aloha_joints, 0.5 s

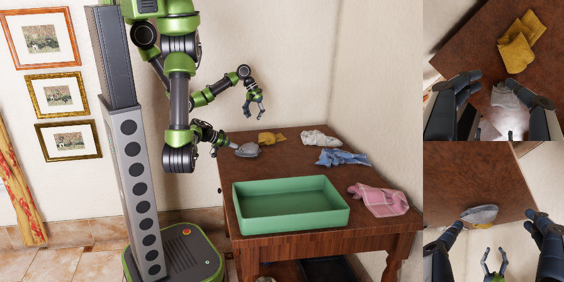R joints -57 -36 124 -58 -74 -39, 340 -69 843, 62 39 -68, -54 84 -2, 107, tips 0 -63 146, 12 62 147, -12 61 147. L joints -14 17 99 27 -91 134, 570 62 916, 0 7 -100, 42 -91 -6, 40, tips 0 29 146, 12 -28 147, -12 -28 146. Torso joints 629. Base. Camera -327 -1252 1542, 39 81 -43, 89 -46 -5
[-0.236, 0.304, 1.730, 0.466, -1.583, 2.341, 0.32, 0.000, 0.029, 0.146, 0.012, -0.028, 0.147, -0.012, -0.028, 0.146, -0.986, -0.629, 2.165, -1.019, -1.297, -0.681, 0.85, 0.000, -0.063, 0.146, 0.012, 0.062, 0.147, -0.012, 0.061, 0.147, 0.629, 0.000, 0.000, 0.000]

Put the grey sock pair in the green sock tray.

[-0.115, 0.376, 1.672, 0.508, -1.658, 2.189, 0.32, 0.000, 0.030, 0.146, 0.012, -0.028, 0.147, -0.012, -0.028, 0.146, -0.776, -0.439, 2.209, -0.848, -1.443, -1.202, 0.85, 0.000, -0.063, 0.146, 0.012, 0.062, 0.147, -0.012, 0.062, 0.147, 0.629, 0.000, 0.000, 0.000]
